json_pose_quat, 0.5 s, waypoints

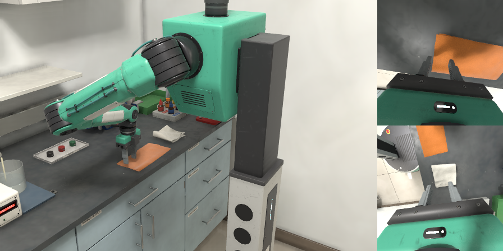R 468 -362 212, 0 24 -97, 100 0 0, 42. L 450 -13 39, 0 -2 -100, 4 -100 2, 45. Base. Camera -547 1127 832, 48 -78 -39, -85 -53 1
{"right": {"position": [0.468, -0.362, 0.212], "rotation": [0.084, -0.703, -0.702, -0.085], "gripper": 0.042}, "left": {"position": [0.450, -0.013, 0.039], "rotation": [0.008, 1.000, 0.022, 0.000], "gripper": 0.045}, "base": [0.000, 0.000, 0.000]}

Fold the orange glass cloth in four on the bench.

{"right": {"position": [0.468, -0.362, 0.211]}, "left": {"position": [0.450, -0.014, 0.014], "rotation": [0.014, 1.000, 0.019, -0.001]}}
